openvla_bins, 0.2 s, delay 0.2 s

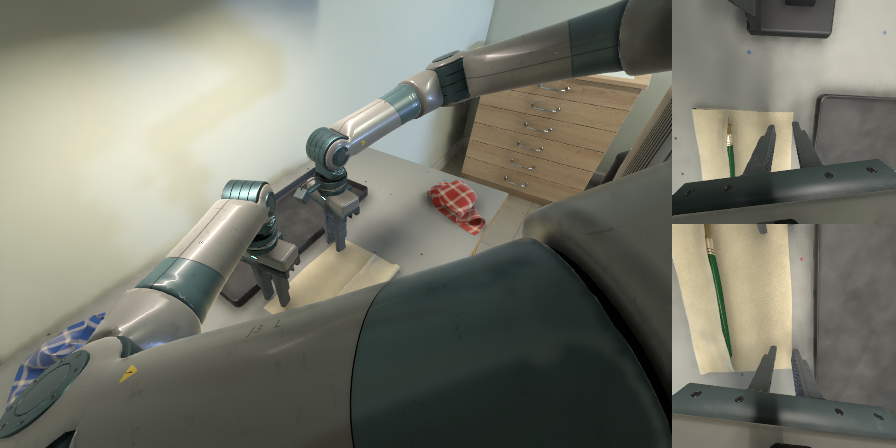R -1 44 806, 5 74 67, -64 -49 59, 28. L -127 155 693, 5 74 68, -89 -28 37, 31. Base. Camera 1378, -5 -74 -67

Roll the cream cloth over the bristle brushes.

130 126 131 129 149 147 56 126 130 127 127 109 110 54 128 128 128
